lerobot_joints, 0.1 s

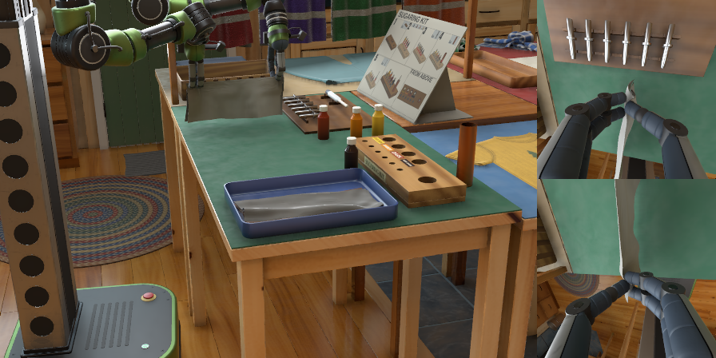R joints -39 -4 103 50 -68 116, 342 139 933, -4 31 -95, 10 -95 -31, 0, tips 0 -4 142, 12 6 144, -12 7 144. L joints -2 18 82 32 -94 102, 583 165 934, -1 14 -99, 11 -98 -14, 0, tips 0 5 142, 12 -8 144, -12 -8 145. Torso joints 748. Base. Camera 318 -1817 1389, 11 93 -36, 99 -13 -3
{"right_j1.pos": -39.0, "right_j2.pos": -4.4, "right_j3.pos": 102.6, "right_j4.pos": 50.3, "right_j5.pos": -67.6, "right_j6.pos": 116.3, "right_grip.pos": 0, "right_thumb_x.pos": 0.0, "right_thumb_y.pos": -4.3, "right_thumb_z.pos": 141.6, "right_index_x.pos": 11.5, "right_index_y.pos": 6.1, "right_index_z.pos": 144.2, "right_middle_x.pos": -11.5, "right_middle_y.pos": 7.5, "right_middle_z.pos": 144.5, "left_j1.pos": -2.2, "left_j2.pos": 18.0, "left_j3.pos": 81.9, "left_j4.pos": 31.7, "left_j5.pos": -93.8, "left_j6.pos": 102.2, "left_grip.pos": 0, "left_thumb_x.pos": 0.0, "left_thumb_y.pos": 5.0, "left_thumb_z.pos": 141.7, "left_index_x.pos": 11.5, "left_index_y.pos": -8.5, "left_index_z.pos": 144.2, "left_middle_x.pos": -11.5, "left_middle_y.pos": -8.0, "left_middle_z.pos": 144.8, "t1.pos": 747.8, "forward.pos": 0.0, "left.pos": 0.0, "turn_left.pos": 0.0}

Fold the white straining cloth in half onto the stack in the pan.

{"right_j1.pos": -39.0, "right_j2.pos": -4.4, "right_j3.pos": 102.6, "right_j4.pos": 50.4, "right_j5.pos": -67.6, "right_j6.pos": 116.3, "right_grip.pos": 0, "right_thumb_x.pos": 0.0, "right_thumb_y.pos": 13.3, "right_thumb_z.pos": 131.0, "right_index_x.pos": 11.5, "right_index_y.pos": -8.8, "right_index_z.pos": 136.7, "right_middle_x.pos": -11.5, "right_middle_y.pos": -8.7, "right_middle_z.pos": 136.8, "left_j1.pos": -2.2, "left_j2.pos": 18.1, "left_j3.pos": 81.8, "left_j4.pos": 31.6, "left_j5.pos": -93.7, "left_j6.pos": 102.1, "left_grip.pos": 0, "left_thumb_x.pos": 0.0, "left_thumb_y.pos": -12.6, "left_thumb_z.pos": 131.2, "left_index_x.pos": 11.5, "left_index_y.pos": 7.1, "left_index_z.pos": 136.5, "left_middle_x.pos": -11.5, "left_middle_y.pos": 8.8, "left_middle_z.pos": 136.7, "t1.pos": 747.8, "forward.pos": 5.3, "left.pos": -44.1, "turn_left.pos": 0.0}
